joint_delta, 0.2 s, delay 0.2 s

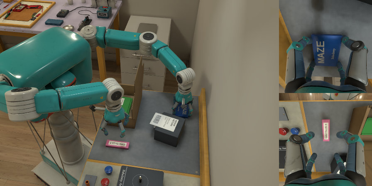R joints 116 36 -97 84 118 -76 -4, 485 -56 930, 0 0 -100, 35 94 0, 76, tips 0 -45 123, 44 0 123, 0 44 123, -44 0 123. L joints 86 46 -79 55 -88 82 -84, 625 306 816, 4 3 -100, -36 -93 -5, 92, tips 0 55 124, 49 0 124, 0 -50 124, -54 0 124. Torso joints 329. Base. Camera 933 -542 1735, -41 61 -68, 82 57 0

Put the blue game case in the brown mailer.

R496498499502496504503501t500500500i501500500m500500500r500500500 L502505501508499497504485t500483499i479500497m500522497r526500498 B500500500
